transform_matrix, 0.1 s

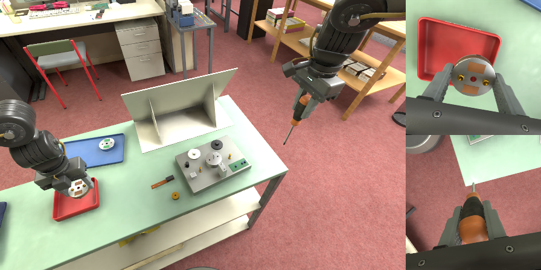R 553 -259 280, 0 0 -100, 92 39 0, 29. L 395 405 71, 0 -1 -100, 42 -91 1, 59. Base. Camera 128 4 652, 66 2 -76, 3 -100 0
right matrix: -0.386 0.922 0.001 0.553 0.922 0.386 0.001 -0.259 0.001 0.001 -1.000 0.280; gripper: 0.029
left matrix: 0.907 0.421 0.002 0.395 0.421 -0.907 -0.006 0.405 0.000 0.006 -1.000 0.071; gripper: 0.059
base: 0.000 0.000 0.000

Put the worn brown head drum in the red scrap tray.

right matrix: -0.386 0.922 0.001 0.554 0.922 0.386 0.002 -0.260 0.001 0.002 -1.000 0.280; gripper: 0.000
left matrix: 0.909 0.417 0.003 0.386 0.417 -0.909 0.001 0.431 0.003 0.001 -1.000 0.067; gripper: 0.049
